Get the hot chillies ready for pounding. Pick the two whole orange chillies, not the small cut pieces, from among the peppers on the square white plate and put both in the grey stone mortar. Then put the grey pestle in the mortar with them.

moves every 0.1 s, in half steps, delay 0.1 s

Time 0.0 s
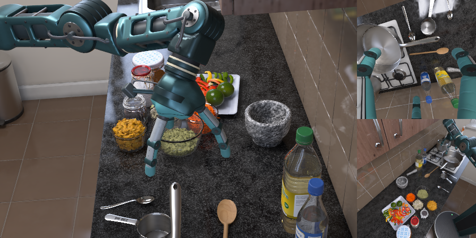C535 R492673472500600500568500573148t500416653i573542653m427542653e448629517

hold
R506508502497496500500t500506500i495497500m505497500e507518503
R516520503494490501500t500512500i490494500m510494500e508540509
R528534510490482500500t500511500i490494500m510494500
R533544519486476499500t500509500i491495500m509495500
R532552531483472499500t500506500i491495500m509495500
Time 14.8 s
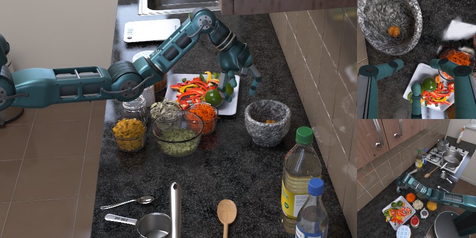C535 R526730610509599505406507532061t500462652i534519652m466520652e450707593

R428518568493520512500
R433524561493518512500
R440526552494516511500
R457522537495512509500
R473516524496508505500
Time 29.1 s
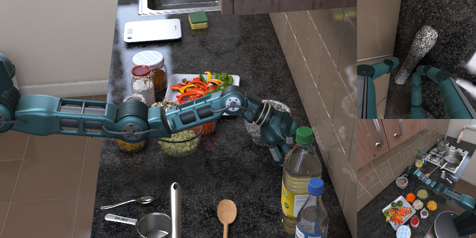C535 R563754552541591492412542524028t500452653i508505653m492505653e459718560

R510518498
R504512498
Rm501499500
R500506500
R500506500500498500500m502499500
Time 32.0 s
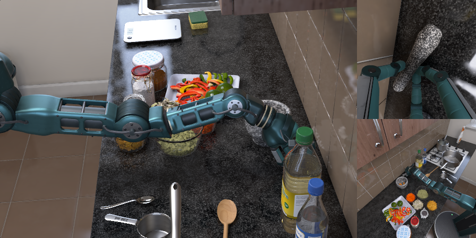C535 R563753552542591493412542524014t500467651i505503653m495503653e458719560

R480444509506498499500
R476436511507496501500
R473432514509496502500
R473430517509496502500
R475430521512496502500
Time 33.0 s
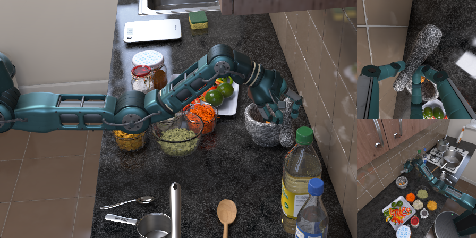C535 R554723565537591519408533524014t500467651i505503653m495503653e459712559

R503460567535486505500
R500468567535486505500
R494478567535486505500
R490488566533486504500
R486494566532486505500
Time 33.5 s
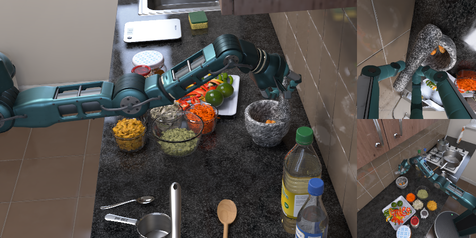C535 R554714583529582550404521520014t500467651i505503653m495503653e460699559

R485502557527488504500
R485504547522490502500
R488506534516494503500
R491500521510496500500
R495498509
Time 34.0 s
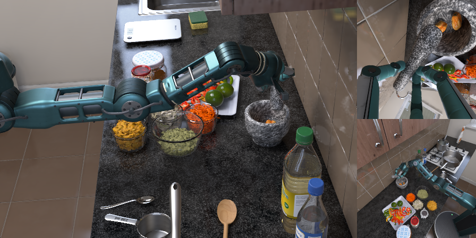C535 R550715597521570568402515516014t500467651i505503653m495503653e460703560

hold
R498498499500500500500
hold
hold
hold
R498496499
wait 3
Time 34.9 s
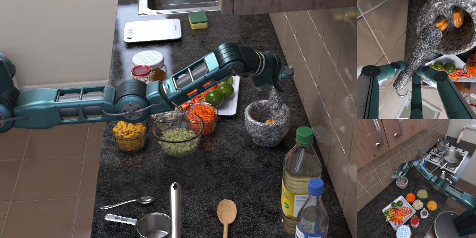C535 R550715597521569569402515515014t500467651i505503653m495503653e460704560

R499518502497500500500
R499540502497502500500
R499556502494502501500
R500556503494502501500
R499546502
R497534500497500500500
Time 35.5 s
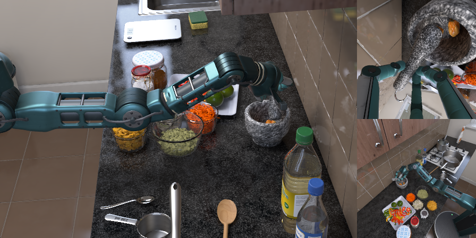C535 R550725598521572566402514516014t500467651i505503653m495503653e459711561

R498524499
R499518502
R499516502
R500512500
R498506499
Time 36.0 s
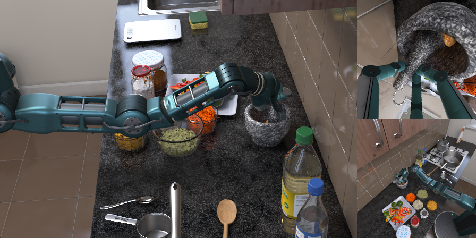C535 R550733598521573565402514516014t500467651i505503653m495503653e459716561

hold
hold
hold
hold
hold
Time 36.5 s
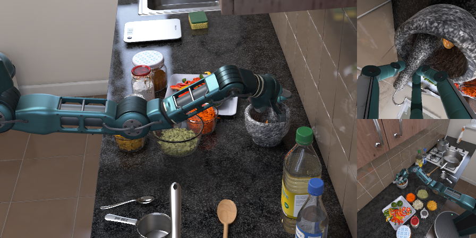C535 R550734598521573565402514516014t500467651i505503653m495503653e459717561

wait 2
R500504500t500518494i477486481m524486481
R500506500t500503499i501500496m499500496
Rt500486501i524514501m476514501
Rt500481501i538522500m462522500
R500500500t500479501i536521502m462522501
R498498499t500490500i524514499m474515499
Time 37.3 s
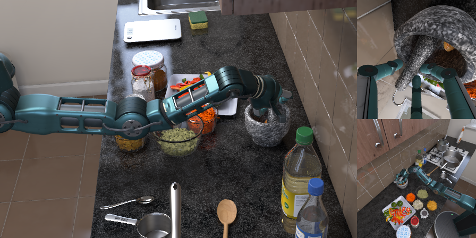C535 R550735598521573566402514516061t500452653i529517654m471517654e459718561

R497494495i514508499m489506499
R495492491t500501500i511506498
R491480485i510506498
R490468484i509505498
R487460482
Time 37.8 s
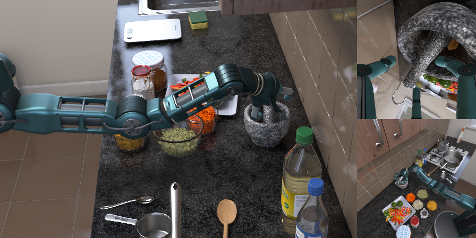C535 R549731597521573565402514515090t500446653i546526652m454527653e459716560

R485456483497502500500
R481456485496504499500i501501500
R473458489491504498500i497498501
R458458489484506497500i495497501
R445452489478508498500
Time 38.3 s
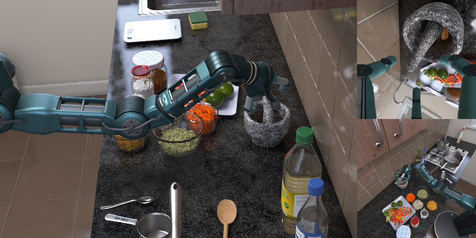C535 R544720592524575561403516517093t500446653i550529652m454527653e459717560

R438454488475510496500
R441460491475510496500
R455470495481506498500
R473482496487504500500
R487492497
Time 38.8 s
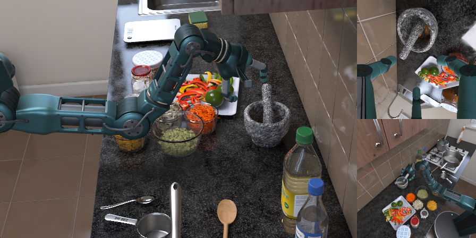C535 R531710589531584544405523521090t500446653i546527652m454527653e458720565

hold
hold
hold
hold
hold
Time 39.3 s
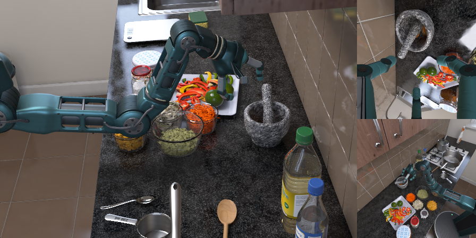C535 R530710589531585542405524521090t500446653i546527652m454527653e458719566

hold
hold
hold
hold
hold
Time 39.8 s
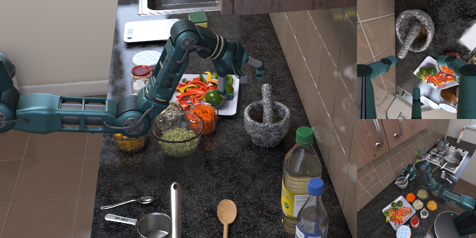C535 R530710589531585542405524521090t500446653i546527652m454527653e458719566

done
